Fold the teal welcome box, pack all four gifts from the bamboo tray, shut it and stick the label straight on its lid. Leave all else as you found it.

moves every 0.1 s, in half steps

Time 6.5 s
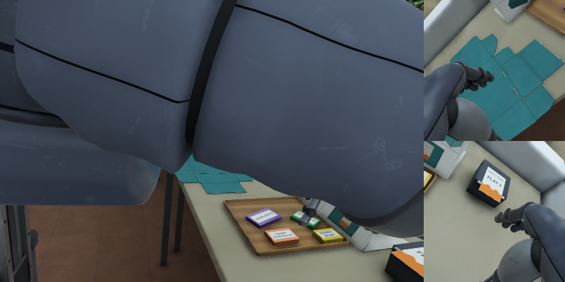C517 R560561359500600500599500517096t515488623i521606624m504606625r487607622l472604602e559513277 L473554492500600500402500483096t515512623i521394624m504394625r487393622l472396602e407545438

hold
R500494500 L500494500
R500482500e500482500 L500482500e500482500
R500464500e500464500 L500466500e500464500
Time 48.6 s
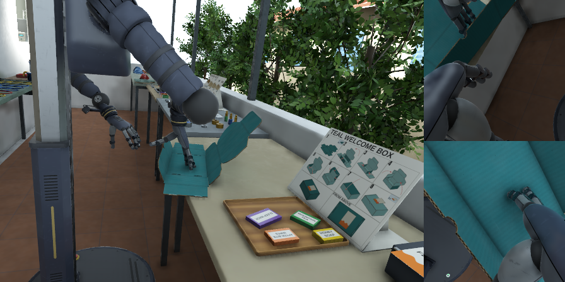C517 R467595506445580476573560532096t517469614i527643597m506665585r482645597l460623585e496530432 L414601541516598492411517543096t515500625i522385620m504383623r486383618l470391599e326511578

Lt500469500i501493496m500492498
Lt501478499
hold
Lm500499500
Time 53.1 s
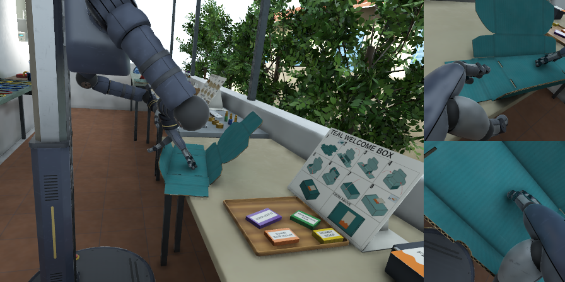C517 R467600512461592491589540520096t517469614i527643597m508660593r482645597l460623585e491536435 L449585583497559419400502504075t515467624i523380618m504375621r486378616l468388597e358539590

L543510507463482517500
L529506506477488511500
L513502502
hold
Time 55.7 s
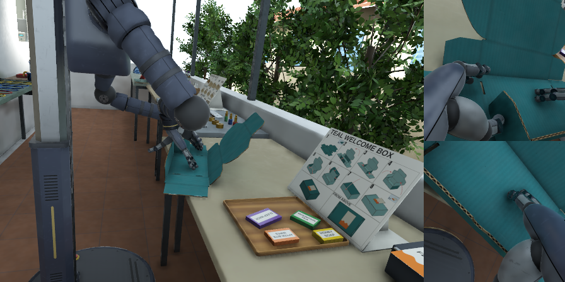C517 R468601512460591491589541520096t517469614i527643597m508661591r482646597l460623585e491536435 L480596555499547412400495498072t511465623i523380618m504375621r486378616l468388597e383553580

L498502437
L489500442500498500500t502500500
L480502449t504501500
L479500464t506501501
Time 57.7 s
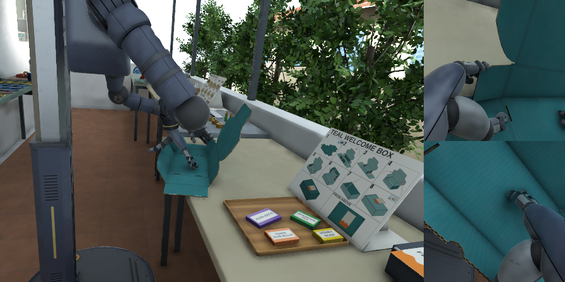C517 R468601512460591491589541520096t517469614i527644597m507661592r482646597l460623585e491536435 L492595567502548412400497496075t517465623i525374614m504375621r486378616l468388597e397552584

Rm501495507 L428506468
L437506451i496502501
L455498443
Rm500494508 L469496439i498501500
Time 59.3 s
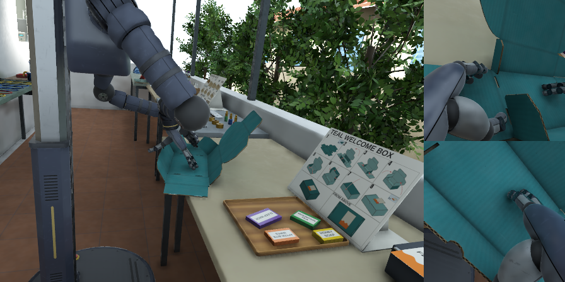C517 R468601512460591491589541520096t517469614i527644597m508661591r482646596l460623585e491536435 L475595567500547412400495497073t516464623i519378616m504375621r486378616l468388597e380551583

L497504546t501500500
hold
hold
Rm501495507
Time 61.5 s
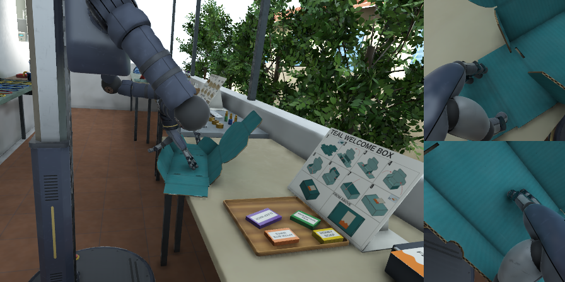C517 R468601512460591491589541520096t517469614i527644597m508661591r482646597l460623585e491536435 L476596577478592467403482513073t517464623i519378616m504375621r486378616l468388597e384543599

R498504497 L504532502523508503500
R498498497497498511500 L499538498
R497498490497492511500 L485526495502494499500
R492502486499488510500 L465516488499488503500m499498500
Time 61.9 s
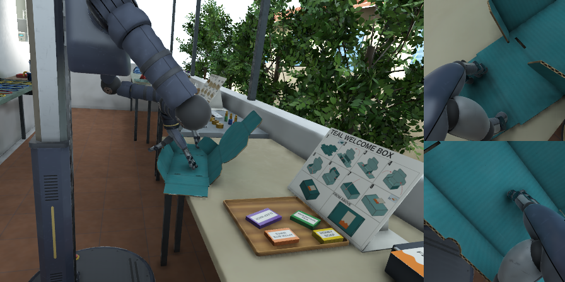C517 R468600511459591489588543522096t517469614i527644597m508660593r482645597l460623585e491535434 L475601577480595477402482511075t517464623i519378616m505371619r486378616l468388597e383544598

R491504484498486508500 L456514484499486505500m498500502
R488504484497486506500 L454510485499486505500m497508505
R488504484499484505500 L453510486499486505500m497513507r501502501
R489504485499484505500e510488490 L453510486500486507500m497515507r501503501
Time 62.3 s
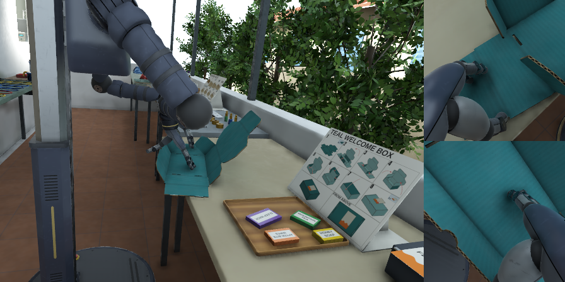C517 R466600508460590485585543531096t517469614i527644597m508661592r482645597l460623585e492534432 L466601574483595475402483501077t517465623i519378616m504368619r486378616l468388597e373543595

R489504485499484505500 L453510486498486508500r500501500
R491504484497484506500 L453510486498486508500
R491504484497486506500 L453512486498484508500r499499500
R492504486499486505500 L455512487498486508500r500499500
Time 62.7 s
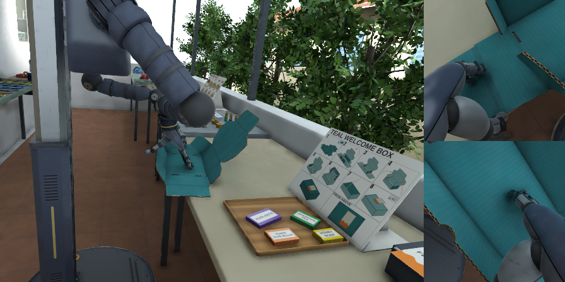C517 R465600505462590481581543540096t517469614i527644597m507661592r482645597l460623585e494532430 L458601571486595473402483491075t517464623i519378616m504371620r486378616l468388597e363541591

R492504491499490505500 L467510491498492508500
R494504494 L484510496
hold
hold
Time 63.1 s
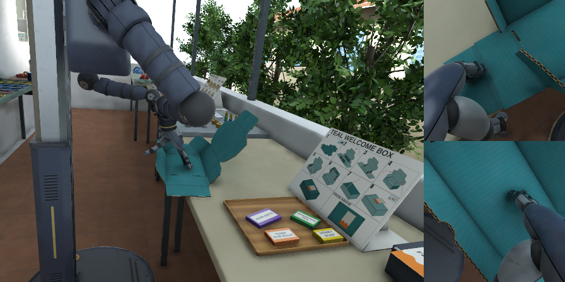C517 R465600504462590480580543542096t517469614i527644597m507660593r482645597l460623585e494532429 L456601570487595473402483489075t517464623i519378616m504372620r486378616l468388597e360540589

L481512495
L468512489
L460512486
L460512486
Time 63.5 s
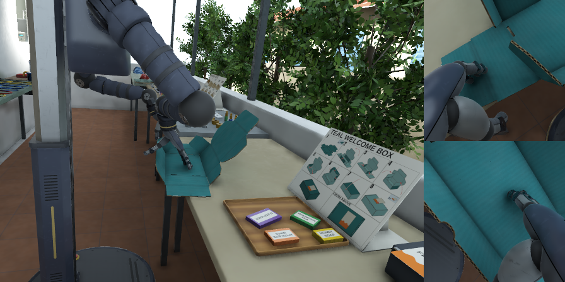C517 R465600504462590480580543542096t517469614i527644597m507660593r482645597l460623585e494532429 L451601568487595473402483488075t517464623i519378616m503370620r486378616l468388597e356539588

L461510488
L463510489
L474510492
hold
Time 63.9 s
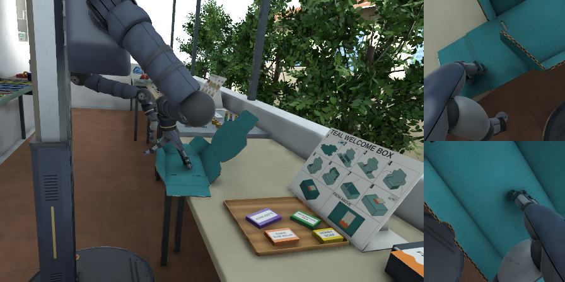C517 R464600504462590480580543542096t517469614i527644597m507660593r482645597l460623585e494532429 L446601567487595473402483488076t517465623i519378616m503370620r486378616l468388597e351536587

hold
hold
R496512498 L482502497501510490500
R496516498 L471496494507518473500
R495516496 L468506489509514460500m499506502
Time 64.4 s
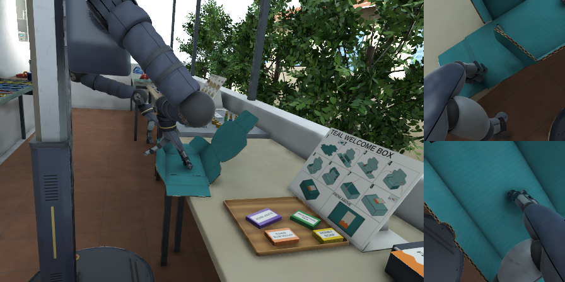C517 R464600504463591481580542542096t517469614i527644597m507661592r482645598l460623585e493532429 L444601566495597476400493495070t517465623i519378616m501381624r486378616l468388597e346531588

L471522482508506454500
L472536479506498450500m500501500
L471544478506496450500
L470546476506494450500
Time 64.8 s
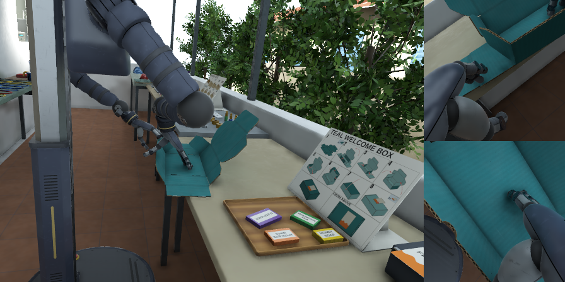C517 R464601504464591481581540543096t517469614i527644597m507661592r482645597l460623585e493532429 L438607562529594482404529496069t517464623i519378616m501383625r486378616l468388597e336525581

L474548478506494450500
L485552481506494450500
L498556485506494450500
L514560488505494453500
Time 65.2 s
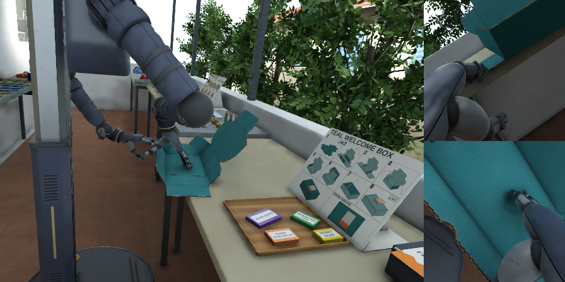C517 R464601504464591481581540542096t517469614i527644597m507661592r482645597l460623585e493532429 L435616558558580487419558495069t517464623i519378616m501383625r486378616l468388597e340533574

L524562493505496458500
L533548497506496466500
L537532500503498477500
L536514502
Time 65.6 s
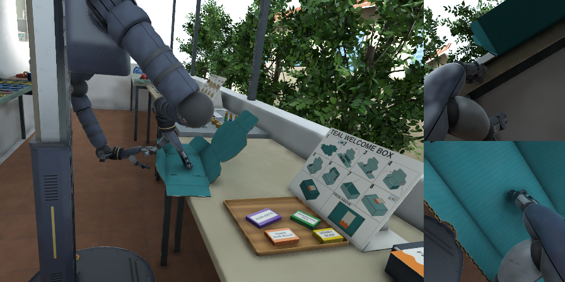C517 R464601504464591481581540542096t517469614i527644597m507661592r482645597l460623585e493532429 L442627557581559492441581495069t517464623i519378616m501383625r486378616l468388597e358548566

L535500505
L523484508500502500500
L509472508498506501500
Rm501495507 L502466515497514502500
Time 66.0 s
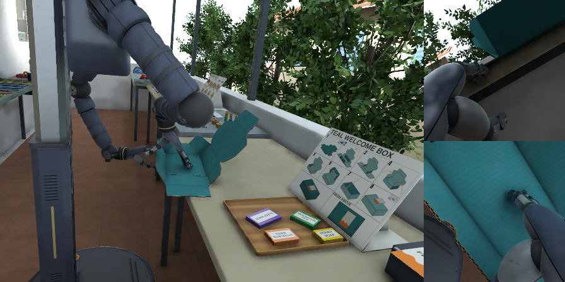C517 R464601504464592481581540543096t517469614i527644597m507661592r482645597l460623585e493532429 L447624558581558490441581496068t517464623i519379617m501383625r486378616l468388597e358548569

L506464522494520506500
L509462532491528508500i500496498r498497498
Rm501493509 L511460540486534512500r498495497
Rm501493510 L516458544482536520500r498491495
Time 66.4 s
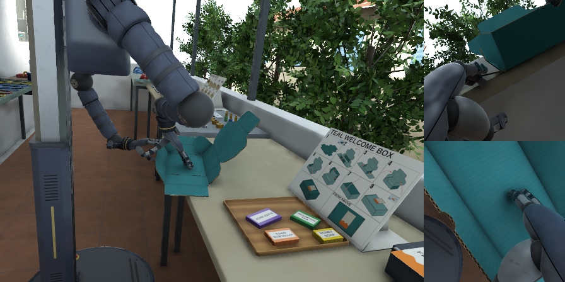C517 R465601504464591481581541543096t517469614i527644596m507662590r483646596l460623585e493532429 L447617562573562471436577503065t517464623i519378616m504391627r485381617l468388597e356541585

Rm501492511 L520456542476534526500r499488493
L510462533474534531500r500495497
Rm502492512 L509462532474532531500r501503502
Rr499500500 L520462523472526532500r501506504
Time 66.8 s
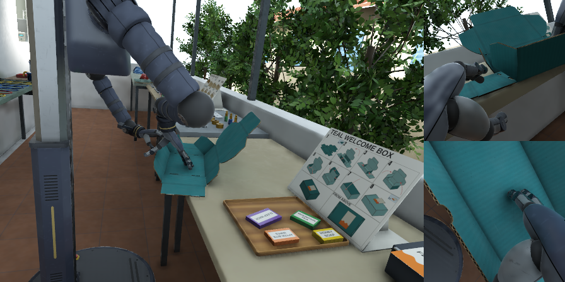C517 R465601504464591481581541543096t517469614i527644596m507662590r483645597l460623585e493532429 L449608569549567444423563509069t517464623i519378616m501383625r485372612l468388597e364529607

Ri499500500 L535464512470520536500r501505503
Ri499499501m502492511 L545466502469518539500
L551466496470514540500
Rr499500500 L556468493470510540500
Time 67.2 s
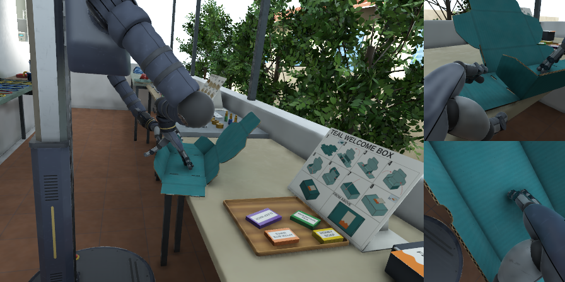C517 R465601504464591481581541543096t517469614i527644597m507662591r483645597l460623585e493532429 L457601569522562425409541508069t517464623i519378616m501383625r486377615l468388597e376523617

L560472488469506539500
Rm502491512 L564482483473494537500
Ri500500499 L568492477478484534500
Rr498500500 L569498472480480533500
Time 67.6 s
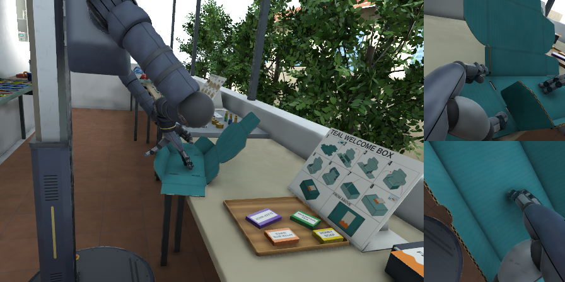C517 R465601504464591481581541543096t517469614i527644597m507662591r482645597l460623585e493532429 L468596566509551415402519501069t517464623i519378616m501383625r486377615l468388597e388523620

R494510494i500500501 L570500473480480530500
Ri500500501 L567500480486486524500
Rm503491513r499500500 L565500485491494517500
L563502493495504507500
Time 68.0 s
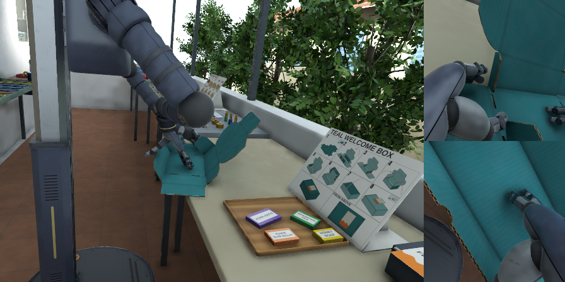C517 R465601504464591481581541543096t517469614i527644597m507662591r482646597l460623585e493532429 L482596561509542410401499489069t517464623i519378616m501383625r486377615l468388597e399525618

Ri500501498 L559504498500512500500
Ri500502497 L546504499503522498500
Ri500503496m502491511r500499501 L532502495504532500500
Rr501499501 L519500496505538501500
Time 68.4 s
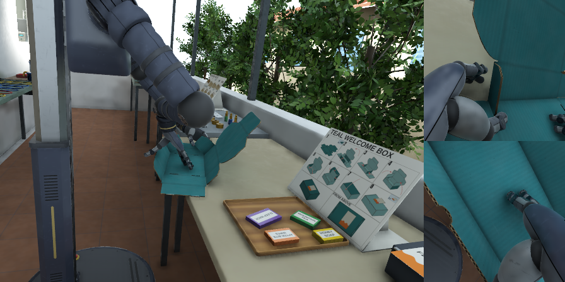C517 R465601505464592481581540542096t517469614i527643598m507661592r482645597l460623585e493532429 L493597560495542409400497505069t517465623i519378616m501383625r486377615l468388597e414525616

Ri500503496m502491512 L510498497507538500500
Rm502490513 L493498495505526501500
L476496491502516503500i500501500
L462496487i500502501
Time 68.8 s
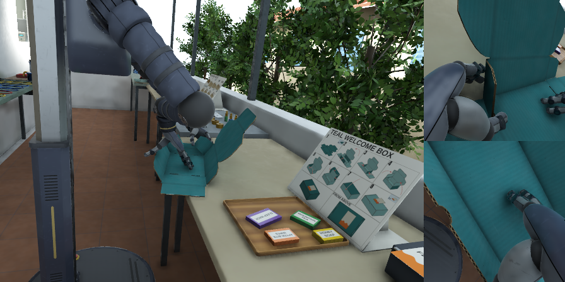C517 R465601505464592481581540542096t517469614i527644597m507661592r482645597l460623585e493532429 L492596559477545414403495524070t517465623i517376614m501383625r486377615l468388597e422523615

Ri500499500m502490513 L461496488499504503500i499503501
L460496491500502504500i498501500
Ri500500499m501490513r499500500 L464496493i498501500
Ri501503496r500500501 L476498495
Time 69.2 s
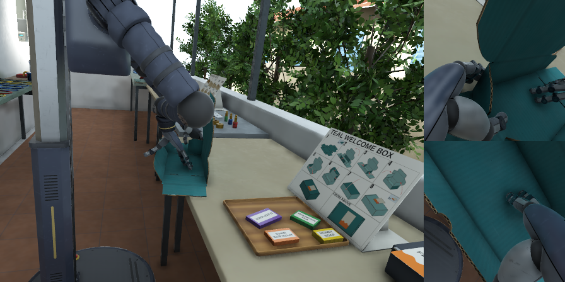C517 R465600504464592482581540543096t517469614i526642600m508660593r482645597l460623585e493532429 L484595557475545414403493525071t517465623i516378615m500379623r486377615l468388597e417521619

hold
Ri500502497m500497505r501500500
hold
hold
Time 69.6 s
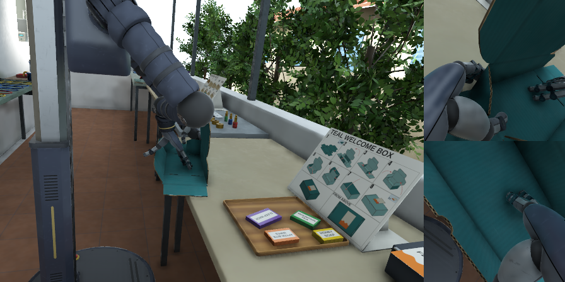C517 R464601504464592482581540543096t517469614i527642599m508660593r482645597l460623585e493532429 L482595557475545414403493525072t517465623i515378615m500378623r486377615l468388597e416520619

R500504496
R500498496i501502497
R500498496 L496500498
L494500497500502500500
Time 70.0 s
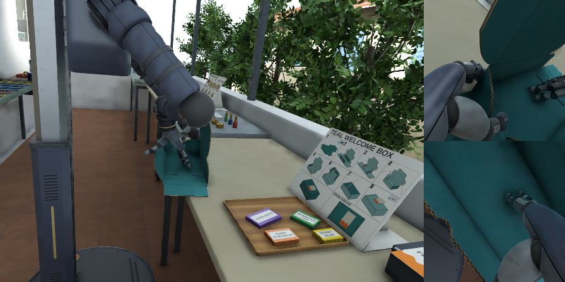C517 R464600504463591480580542543096t517469614i527641600m508659594r483645597l460623585e494532429 L482595557474545414403493525071t517465623i515378615m501380623r486377615l468388597e415520619

Ri500502497 L490500499
L490500499
hold
hold
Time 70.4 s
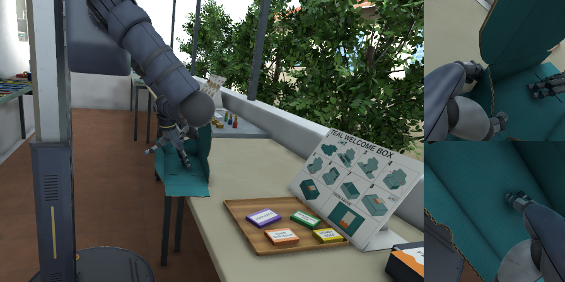C517 R464599504462590480580543542096t517469614i526641601m509659595r483645597l460623585e494532429 L480595557474545414404493526071t517464623i515378615m500379623r486377615l468388597e414520619

hold
L491502496500494500500
L481500495500488500500
L475500493498486501500
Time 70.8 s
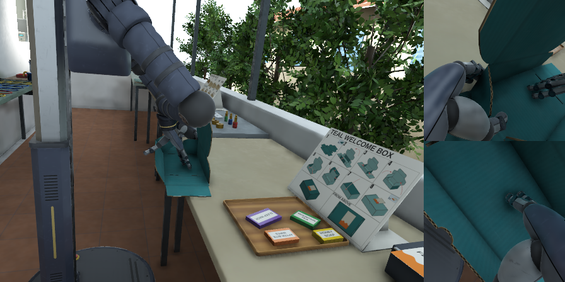C517 R464599504462591480580543543096t517469614i526641601m509658596r483645597l460623585e494532429 L478595556479545413402493520071t517464623i515378615m500379623r486377615l468388597e411520620

L476500495498488501500
L486500496500492500500
hold
hold
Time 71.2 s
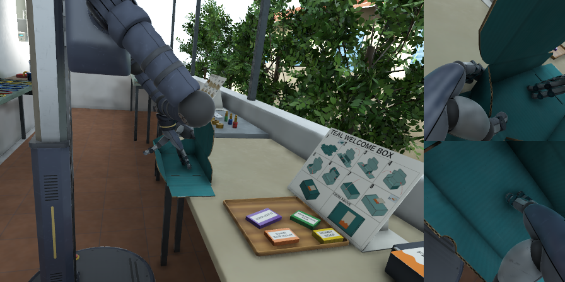C517 R464599504462591480580543543096t517469614i526641601m509658596r483645597l460623585e494532429 L476595556484545412401494515071t517464623i515378615m500379623r486377615l468388597e406520621

hold
R501512497 L515502510500504500500
R501520497 L531504521
L539504528
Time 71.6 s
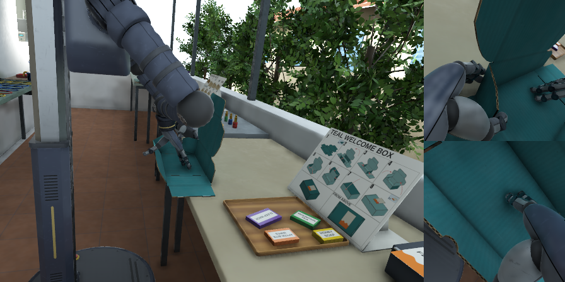C517 R464600504464591481580541543096t517469614i526641601m509659595r483645597l460623585e493532429 L480595558482545412402494517069t517464623i515378615m501382624r486377615l468388597e409520621

R502516496 L538504534499496498500
L526504545498486497500
L509504555498476497500
L478502557500468496500
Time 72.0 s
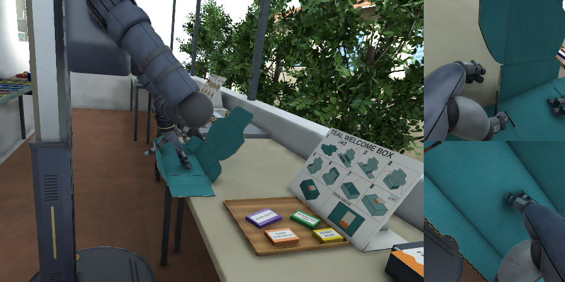C517 R464600504464592482581540543096t517469614i526641601m509659595r483645597l460623585e493532429 L484596568494544410400496505069t517464623i515378615m501383625r486377615l468388597e408521620

L447502552502466492500
L420510530512476484500
L405520504524488477500
L400528486529494474500
